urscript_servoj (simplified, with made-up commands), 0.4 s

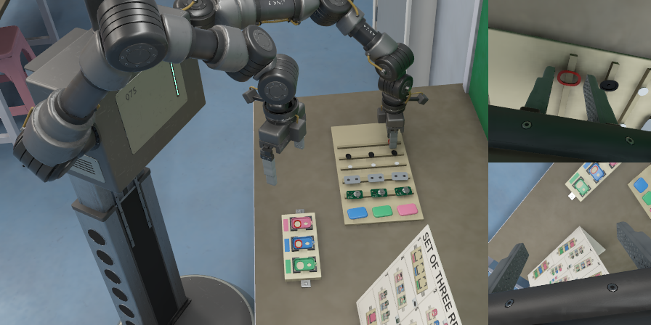R joints 143 -8 -131 102 -32 42 -157, 457 8 421, 0 0 -100, 0 100 0, 110. L joints 76 57 -119 66 -49 8 -47, 477 579 28, 0 0 -100, 48 -88 0, 37. Torso joints 844. Camera 986 -834 1349, -44 59 -68, 85 52 -11
right: servoj([2.4897, -0.1382, -2.2846, 1.7747, -0.5513, 0.7397, -2.7438])
right: rq_move(0)
left: servoj([1.3268, 0.9863, -2.0764, 1.1486, -0.8638, 0.1418, -0.8172])
left: rq_move(170)
set_torso([0.844])

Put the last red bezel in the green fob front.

left: servoj([1.3295, 0.9889, -2.0759, 1.1534, -0.8663, 0.1402, -0.8166])
left: rq_move(193)
